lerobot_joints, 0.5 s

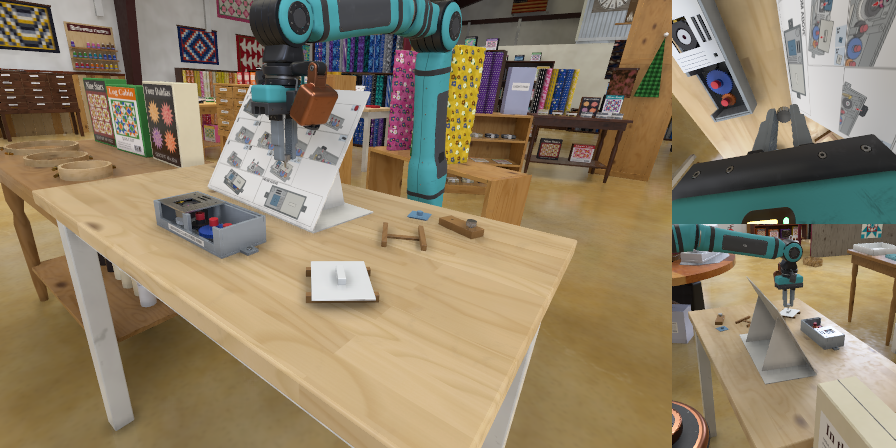R joints 7 3 98 1 80 -91, 681 -69 150, 0 1 -100, -99 11 1, 18. Base. Camera 1200 398 277, -78 -52 -36, -56 82 4
{"j1.pos": 6.6, "j2.pos": 2.8, "j3.pos": 97.7, "j4.pos": 0.8, "j5.pos": 79.6, "j6.pos": -90.6, "grip.pos": 17, "forward.pos": 0.0, "left.pos": 0.0, "turn_left.pos": 0.0}

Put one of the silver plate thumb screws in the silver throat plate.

{"j1.pos": 17.6, "j2.pos": 12.6, "j3.pos": 91.2, "j4.pos": 0.2, "j5.pos": 76.3, "j6.pos": -155.0, "grip.pos": 0, "forward.pos": -0.1, "left.pos": 0.0, "turn_left.pos": 0.0}
